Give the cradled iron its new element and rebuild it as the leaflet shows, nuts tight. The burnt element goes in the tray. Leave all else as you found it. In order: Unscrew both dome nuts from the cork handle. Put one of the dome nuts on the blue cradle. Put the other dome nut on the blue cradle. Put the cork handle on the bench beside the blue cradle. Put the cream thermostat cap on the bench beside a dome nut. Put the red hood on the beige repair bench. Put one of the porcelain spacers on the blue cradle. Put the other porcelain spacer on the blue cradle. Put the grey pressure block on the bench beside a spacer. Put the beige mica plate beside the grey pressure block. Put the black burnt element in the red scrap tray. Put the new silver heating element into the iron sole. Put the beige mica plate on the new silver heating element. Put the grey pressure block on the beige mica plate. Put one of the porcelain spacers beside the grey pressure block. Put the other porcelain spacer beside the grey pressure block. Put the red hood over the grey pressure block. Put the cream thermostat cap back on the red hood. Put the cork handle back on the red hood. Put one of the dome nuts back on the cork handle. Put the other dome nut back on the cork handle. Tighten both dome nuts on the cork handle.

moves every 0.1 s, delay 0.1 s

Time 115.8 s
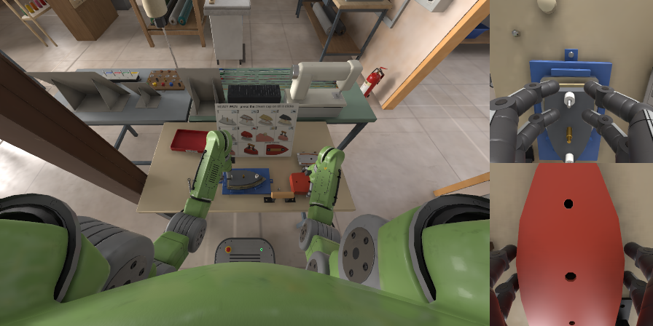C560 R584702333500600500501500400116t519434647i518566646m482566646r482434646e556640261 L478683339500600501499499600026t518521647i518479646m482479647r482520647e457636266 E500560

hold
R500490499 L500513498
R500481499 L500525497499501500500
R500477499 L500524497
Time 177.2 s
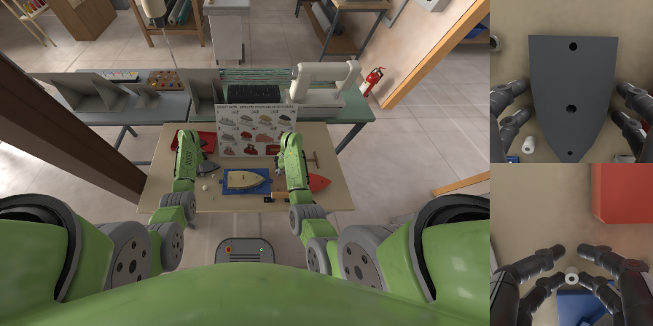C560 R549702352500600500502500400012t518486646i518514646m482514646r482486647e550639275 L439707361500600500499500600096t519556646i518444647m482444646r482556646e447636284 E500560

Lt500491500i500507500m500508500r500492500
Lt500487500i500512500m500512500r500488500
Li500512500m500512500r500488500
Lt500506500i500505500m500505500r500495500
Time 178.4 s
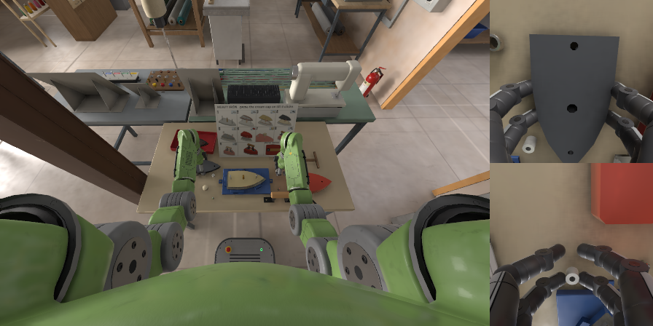C560 R549702353500600500502500400012t518486646i518514646m482514646r482486647e550639275 L440707361500600500499500600076t519547647i518455646m482457646r482545646e447636284 E500560

Rm500497499 L500489500t500468494i500549485m500548484r500450484
L500483500
L500482500
L501484498t500469494m500547484r500451484
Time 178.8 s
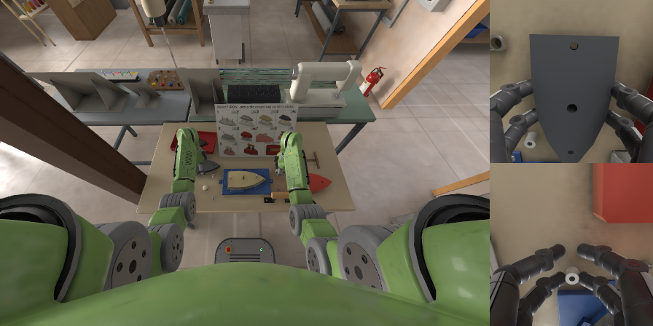C560 R549702352500600500502500400012t518486646i518514646m482514646r482486647e550639274 L440704360500600500499500600076t519547647i518455647m482457646r482545646e448636283 E500560

Rm500496500 L501489498
hold
Lt500469495i500548486m500547485r500451485
hold
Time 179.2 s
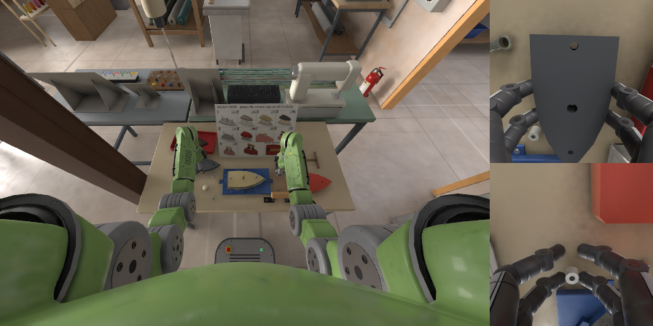C560 R549702352500600500502500400012t518486646i518514646m482514647r482486647e550639274 L440702360500600500499500600076t519547647i518455647m482457646r482545646e447636283 E500560

hold
Rm500497498r500503498
L501494498
L507480496
L514462494
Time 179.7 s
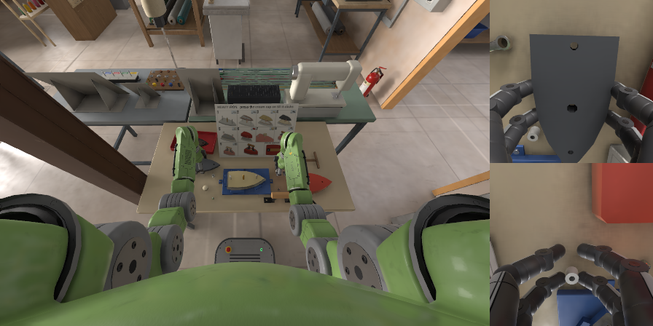C560 R549702352500600500502500400012t518486646i518514646m482514647r482486646e550639274 L440702360500600500499500600076t519547647i518455647m482457646r482545646e448636283 E500560

L525455491i500549485m500548484r500450484
Rr500503499 L534460486500499500500
L542470483
L547479482
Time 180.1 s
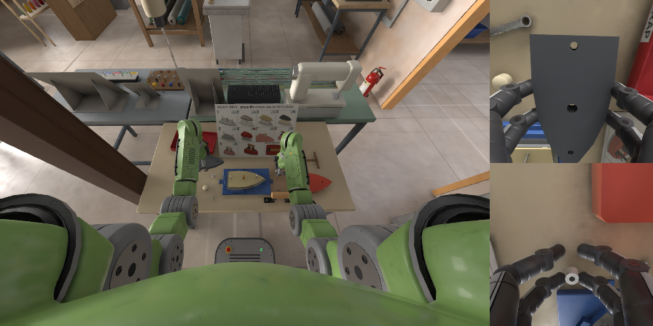C560 R549702352500600500502500400012t518486646i518514646m482514647r482486646e550639274 L449688357500600501499499600076t519547647i518455647m482457646r482545646e451635279 E500560

L549488481
L549493480499500499500
L549496480
Rr500503500 L549496480
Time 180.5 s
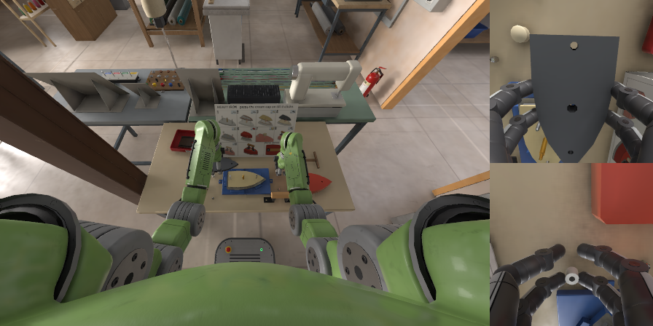C560 R549702352500600500502500400012t518486646i518514646m482514647r482486646e550639274 L469683350500600500498500600076t519547647i518455647m482457646r482545646e456636274 E500560

L548495480499499500500
L548495480
L540499484
L529503488
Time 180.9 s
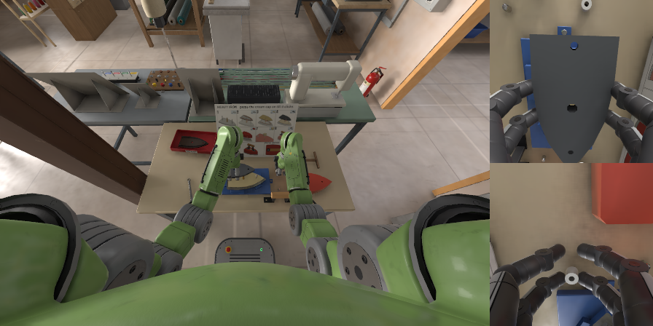C560 R549702352500600500502500400012t518486646i518514646m482514646r482486647e549639275 L489683342499600499497501600076t519547647i518455647m482457646r482545646e462636272 E500560

L516503493
hold
Rr500503498
hold
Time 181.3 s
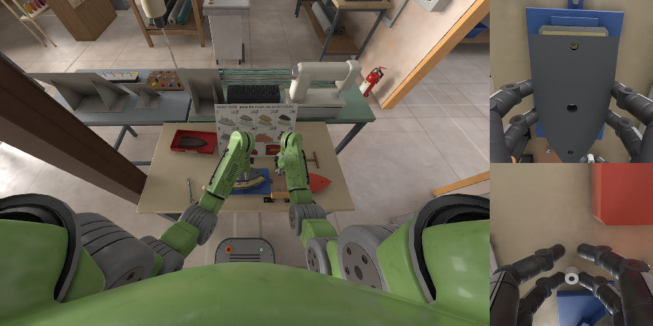C560 R549702352500600500502500400012t518486646i518514646m482514646r482486647e549639275 L498685339500600499497501600076t519547647i518455647m482457646r482545646e464637271 E500560

hold
hold
hold
L499495498
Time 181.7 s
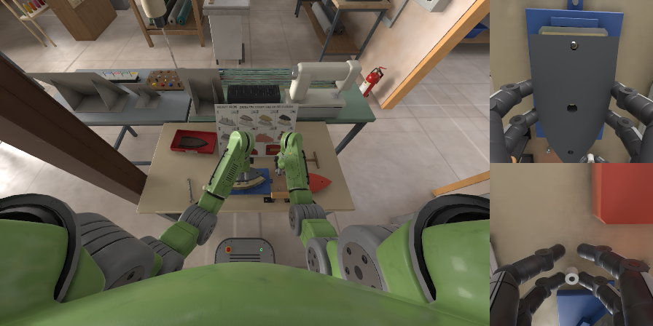C560 R549702352500600500502500400012t518486646i518514646m482514646r482486646e549639275 L498685339500600499497501600076t519547647i518455647m482457646r482545646e464637271 E500560

hold
hold
hold
L500496498
L501497498501500499500
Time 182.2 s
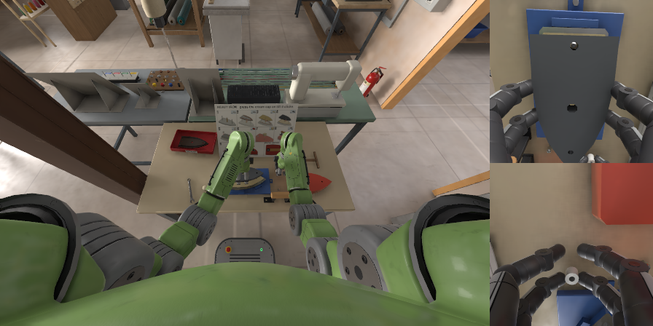C560 R549702352500600500502500400012t518486646i518514646m482514646r482486646e549639275 L497685339500600499497501600076t519547647i518455647m482457646r482545646e464637271 E500560

Rr500503500 L500499499
L500500499
L500500499
Rr500504499 L500499499
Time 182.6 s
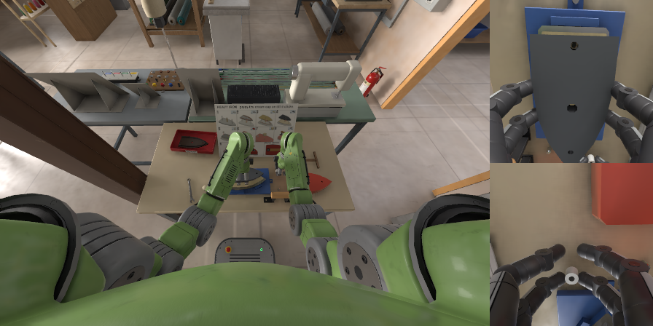C560 R549702352500600500502500400012t518486646i518514646m482514646r482486647e549639275 L497687339501600500497500600076t519547647i518455647m482457646r482545646e463638270 E500560

L499498498
Rm500497500
hold
hold
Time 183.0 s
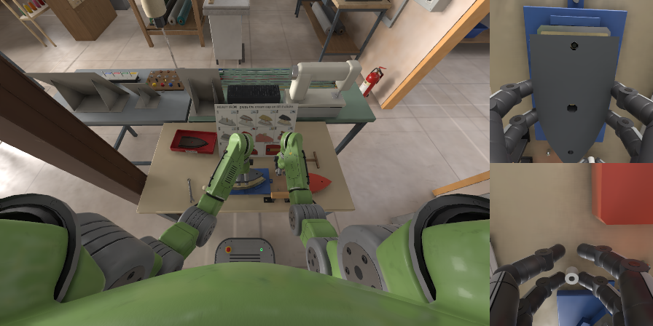C560 R549702352500600500502500400012t518486646i518514646m482514647r482486647e549639274 L497688338501600500497500600076t519547647i518455647m482457646r482545646e463638270 E500560

hold
L500504499
Rm500496498 L500512499
L500515498500500501500
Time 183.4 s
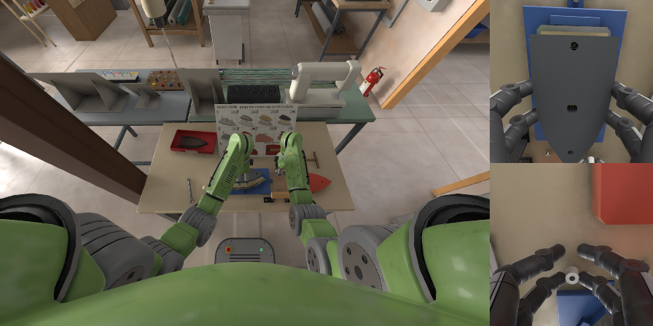C560 R549702352500600500502500400012t518486646i518514646m482514647r482486647e549639275 L497689339501600500497500600076t519547647i518455647m482457646r482545646e463638270 E500560

Rr500503498 L500513499
L500508499
L500503498
L499500498
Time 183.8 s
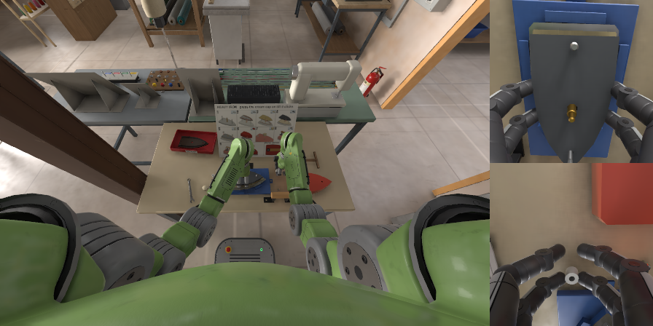C560 R549702352500600500502500400012t518486646i518514646m482514647r482486646e549639274 L498696339500600499497501600076t519547647i518455647m482457646r482545646e463640270 E500560

Rm500497499 L499502498t500476497i500538492m500537491r500461491
L500500499t500492500i500513499m500513499r500486499
Lt500501500i500499500m500500501r500501500
Lt500501500i500499500m500499500r500501500
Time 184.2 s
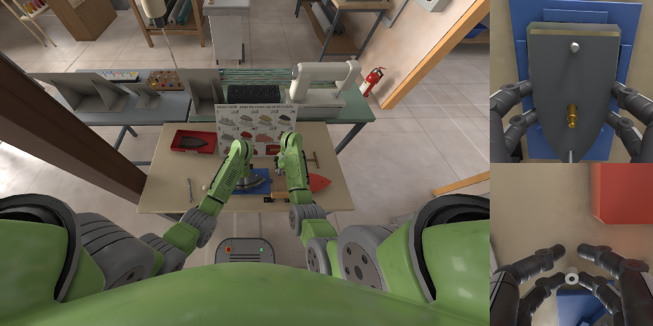C560 R549702352500600500502500400012t518486646i518514646m482514647r482486646e549639275 L498698339500600500498500600077t519548647i518454647m482457647r482545646e463640270 E500560

Lt500502500i500499500m500499500r500501500
Lt500502500i500499500m500499500r500502500
Rr500504499 Lt500505500i500495500m500494500r500506500
Rm500498499 Lt500505500i500493500m500490500r500507500
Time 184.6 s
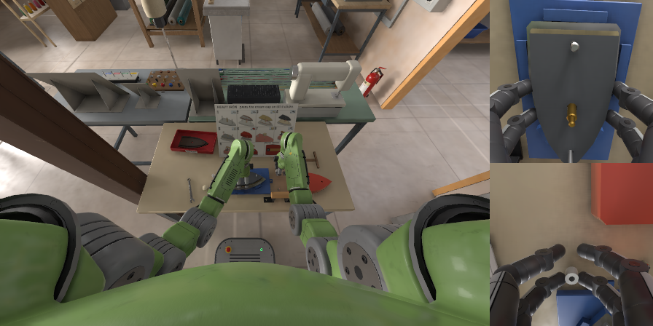C560 R549702353500600500502500400012t518486646i518514646m482514647r482486646e549639275 L498697339500600500497500600083t519551647i518452647m482454647r482548647e463640270 E500560

Lt500503500i500495500m500492500
Rr500503500 Lm500496500
Lt500499500
L499499499
